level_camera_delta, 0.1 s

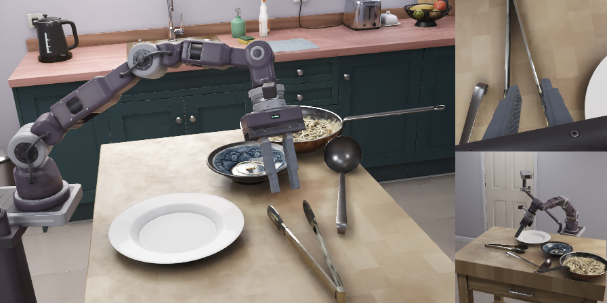R 84 486 935, 14 88 -46, -96 1 -27, 28. Camera 594, -2 40 92, 100 5 0

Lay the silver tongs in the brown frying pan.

R513517449488495497499
